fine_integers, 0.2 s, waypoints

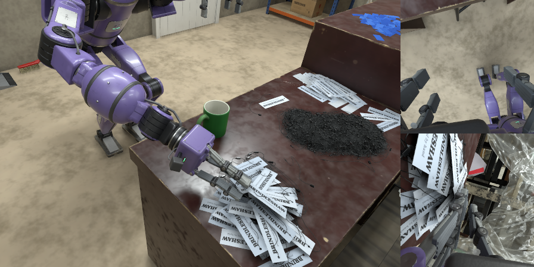R 1040 -188 80, 90 33 -29, 28 10 96, 10. L 536 195 257, 0 0 -100, 0 -100 0, 128. Camera 1286 -563 591, -55 53 -65, 65 76 6
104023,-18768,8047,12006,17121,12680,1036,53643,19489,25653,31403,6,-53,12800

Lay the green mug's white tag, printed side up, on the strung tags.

104027,-18754,7247,11952,17126,12718,905,53642,19475,25649,31408,9,-63,12800
